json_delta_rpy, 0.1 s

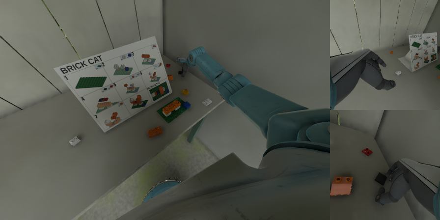R 730 -421 6, 11 18 -98, 83 -55 -1, 27, tips 16 18 106, 16 75 108, 6 43 74. L 378 414 233, 5 -70 -71, -100 -9 1, 34, tips 15 -13 124, 15 -80 125, 6 -44 74. Base. Camera 184 -31 487, 53 -25 -81, -43 -90 0

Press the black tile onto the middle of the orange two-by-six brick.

{"right": {"position": {"x": 2.8, "y": 1.0, "z": -1.0}, "rotation": {"roll": 0.1, "pitch": -0.3, "yaw": -0.3}}, "left": {"grip": 0.35}}
